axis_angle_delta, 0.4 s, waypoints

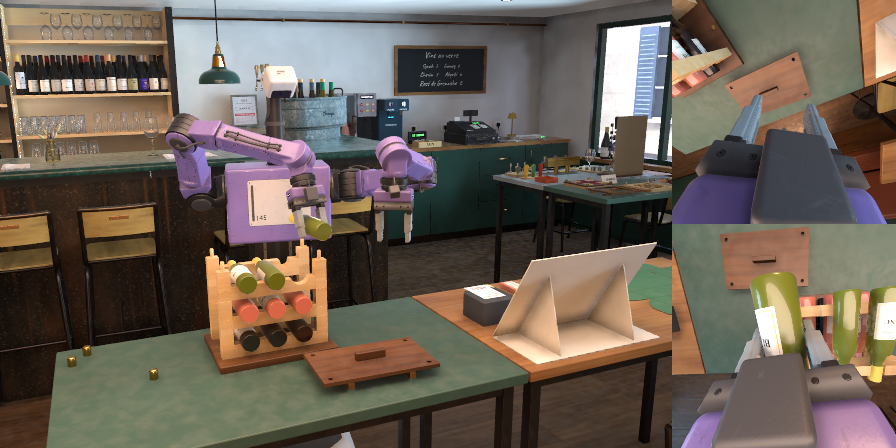R 482 62 1122, 36 12 -93, 31 -95 -1, 54. L 582 258 1123, 0 0 -100, 41 91 0, 61. Base. Camera 2079 -134 1507, -96 16 -22, 16 99 -2

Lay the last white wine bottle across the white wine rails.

right position: -0.1 0.2 0.1; rotation: -0.94 -0.28 -0.21 0.1; gripper: 4.3
left position: -0.1 0.1 0.0; rotation: -0.54 -0.84 0.00 0.1
base: -0.8 0.0 -5.6
